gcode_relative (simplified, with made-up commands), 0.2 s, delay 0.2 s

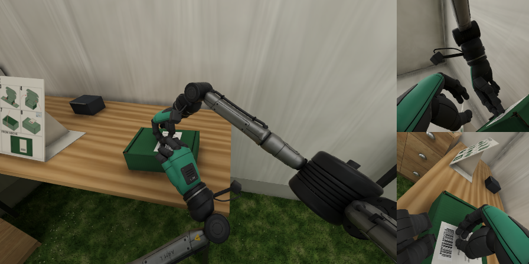R 614 116 874, 4 9 -100, 34 94 10, 4, tips 14 37 124, 23 56 125, 6 57 125, -10 40 66, -21 39 59. L 518 86 914, 72 64 -26, -25 -10 -96, 19, tips 15 -30 124, 24 -64 125, 6 -64 125, -10 -40 66, -21 -39 59. Base. Head 0 21. Camera 204 -1 1204, 81 0 -59, 0 -100 0

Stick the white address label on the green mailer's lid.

T1 G91 G1 X0.1 Y-0.7 Z7.8 A0.0 B0.0 C0.0 S6.2
T2 G91 G1 X0.0 Y0.0 Z0.0 A0.0 B0.0 C0.0 S19.2
